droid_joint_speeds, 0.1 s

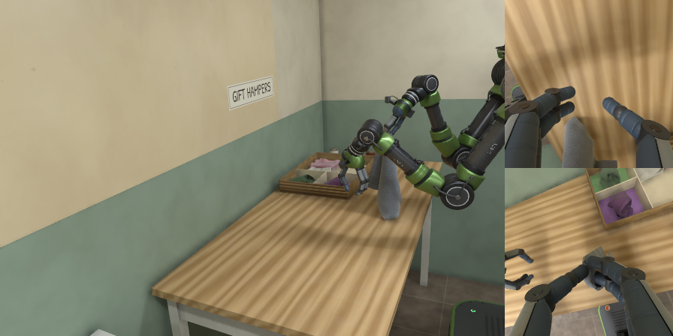R joints -31 27 133 16 -105 137, 517 35 1117, 51 2 -86, -21 -97 -15, 0, tips 0 -8 144, 12 6 147, -12 9 146. L joints 10 22 112 19 -97 157, 592 271 957, 0 0 -100, 93 -37 0, 36, tips 0 27 145, 12 -26 147, -12 -26 147. Torso joints 568. Base. Camera 237 1667 1500, 46 -84 -29, -88 -46 -8

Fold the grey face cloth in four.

[0.19, -0.23, 0.10, 0.29, 0.01, 0.00, 1.00, 0.000, 0.000, 0.000, 0.000, 0.000, 0.000, 0.000, 0.000, 0.000, -0.15, -0.05, 0.06, -0.08, 0.06, 0.07, 0.71, 0.000, 0.000, 0.000, 0.000, 0.000, 0.000, 0.000, 0.000, 0.000, 0.000, 0.000, 0.000, 0.00]
